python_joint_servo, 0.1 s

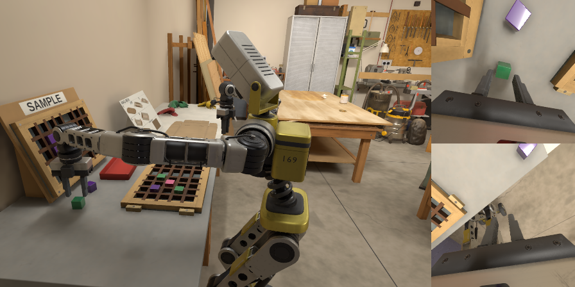R joints 93 94 -69 138 109 -106 60, 249 -331 131, -1 0 -100, -22 -97 0, 23. L joints 97 28 -104 44 -78 87 -55, 604 290 56, 0 0 -100, -94 -34 0, 43. Torso joints 355. Base. Camera -40 919 536, 24 -91 -35, -96 -27 3
right.servo_j([1.616, 1.635, -1.200, 2.413, 1.896, -1.849, 1.049])
right.gripper.move(0.023)
left.servo_j([1.693, 0.490, -1.822, 0.771, -1.359, 1.513, -0.960])
left.gripper.move(0.043)
torso.move(0.355)
base.move(0.000, 0.000, 0.000)

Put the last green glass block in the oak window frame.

left.servo_j([1.686, 0.491, -1.823, 0.774, -1.361, 1.505, -0.958])
